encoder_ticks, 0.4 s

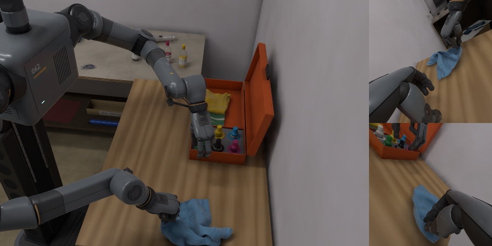R joints 27 59 -55 113 35 -46 35, 544 -153 61, 0 1 -100, 87 49 0, 0, tips 15 40 124, 24 52 125, 6 46 124, -14 43 56. L joints 34 50 -45 108 58 -57 2, 574 105 123, 0 0 -100, -63 77 0, 43, tips 16 -17 124, 26 -77 125, 6 -77 125, -13 -40 67. Torso joints 708. Base. Camera 749 -743 1027, -19 71 -67, 95 30 4
2355,2716,1426,3333,2449,1521,2450,0,15,40,124,24,52,125,6,46,124,-14,43,56,2437,2613,1541,3282,2709,1397,2068,43,16,-17,124,26,-77,125,6,-77,125,-13,-40,67,708,0,0,2048

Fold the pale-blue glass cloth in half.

2355,2717,1426,3333,2449,1521,2450,0,18,59,117,23,39,120,6,40,120,-13,43,56,2490,2534,1500,3193,2726,1410,2007,37,17,-21,123,26,-75,125,6,-75,124,-13,-40,67,708,0,0,2048
